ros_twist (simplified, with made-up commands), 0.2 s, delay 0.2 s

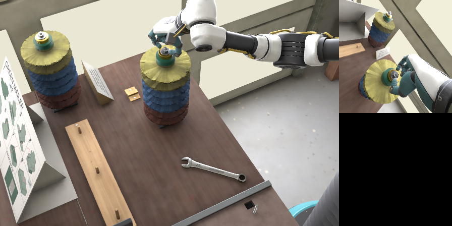R 477 -614 321, 0 0 -100, 44 -90 0, 16, tips 15 25 107, 17 69 108, 6 43 68, -10 41 59, -22 41 53. Base. Camera 865 201 1242, -26 -53 -81, -90 44 0

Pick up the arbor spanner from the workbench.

twist: {linear: {x: 0.026, y: 0.035, z: 0.108}, angular: {x: -0.03, y: -0.03, z: -0.15}}
gripper: {position: 0.016}
thumb: {thumb_x: 0.000, thumb_y: 0.000, thumb_z: 0.000}
index: {index_x: 0.000, index_y: 0.000, index_z: 0.000}
middle: {middle_x: 0.000, middle_y: 0.000, middle_z: 0.000}
ring: {ring_x: 0.001, ring_y: 0.000, ring_z: 0.005}
little: {little_x: -0.003, little_y: 0.002, little_z: 0.009}
cmd_vel: {linear: {x: 0.000, y: 0.000}, angular: {z: 0.00}}
